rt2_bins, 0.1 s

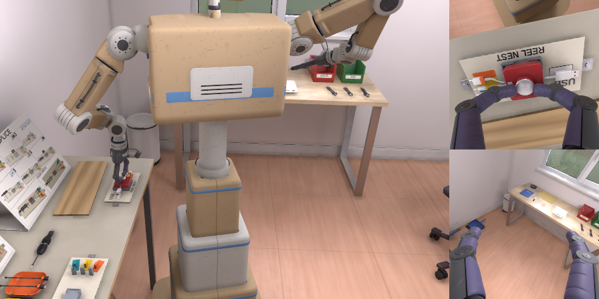R 270 -443 469, 88 23 -41, 34 -92 21, 126, tips 0 -74 146, 0 74 147. L 179 333 44, -1 1 -100, -93 37 1, 20, tips 0 20 130, 0 -17 130. Base. Camera -1309 254 1001, 85 -19 -49, -21 -98 3

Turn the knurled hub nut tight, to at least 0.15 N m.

0 128 128 128 128 128 128 0 128 128 128 128 128 128 128 128 127 128 128 89 243 128 128 128 128 128 128 128 128 128
